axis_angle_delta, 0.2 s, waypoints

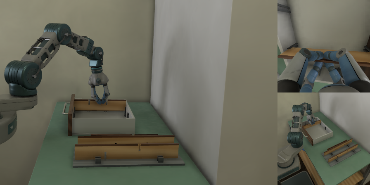R 553 453 97, 15 6 -99, -69 72 -7, 7, tips 0 -13 156, 13 0 157, 0 13 156, -14 0 157. Base. Camera 458 -1454 534, 15 97 -20, 99 -15 4

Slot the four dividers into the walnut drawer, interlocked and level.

position: 0.0 0.0 -2.3; rotation: -0.41 -0.07 -0.91 1.1; gripper: 0.0; thumb: 0.0 1.7 -1.0; index: -2.9 0.0 -2.1; middle: -0.2 -2.9 -2.1; ring: 3.0 0.0 -2.1
base: 0.0 0.0 0.0
